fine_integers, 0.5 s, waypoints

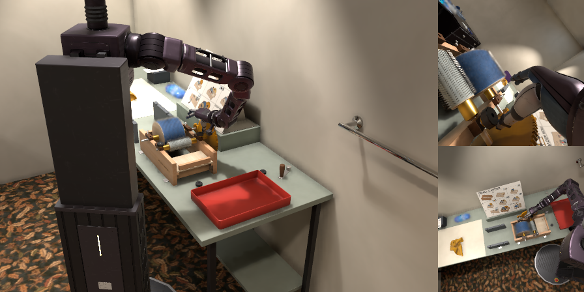R 430 -249 160, 50 35 -79, 41 71 57, 80, tips 7 -3 105, 20 89 104, 5 90 106, -9 34 55, -18 32 50. Base. Camera -1276 -477 963, 88 7 -47, 8 -100 1
42964,-24944,16031,7882,25293,7148,7998,688,-310,10456,2005,8905,10433,494,8991,10555,-855,3424,5489,-1804,3233,4965,0,0,0

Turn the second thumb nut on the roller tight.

41508,-22164,16044,7886,25288,7143,8060,1630,-1304,10305,2000,8906,10437,489,9003,10554,-857,3423,5500,-1748,3212,4899,-7,11,-1
